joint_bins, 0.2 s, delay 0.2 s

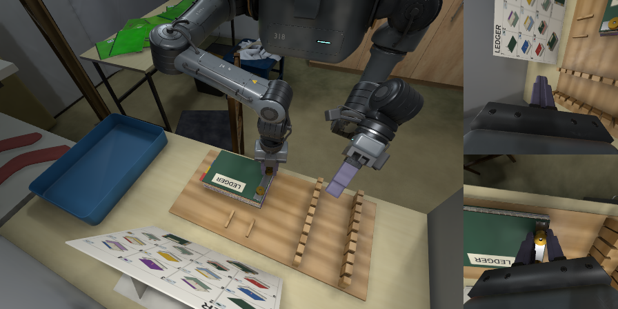R joints 88 7 -106 102 -74 -5 166, 377 14 68, 0 0 -100, -30 95 0, 25. L joints 10 -6 -6 135 35 -100 57, 505 196 260, 72 -25 -65, -67 0 -74, 0. Torso joints 412. Base. Camera 817 141 704, -55 -33 -77, -43 90 -7

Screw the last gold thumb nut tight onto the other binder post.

128 128 128 128 128 128 123 110 128 128 128 128 128 128 128 0 128 128 128 128
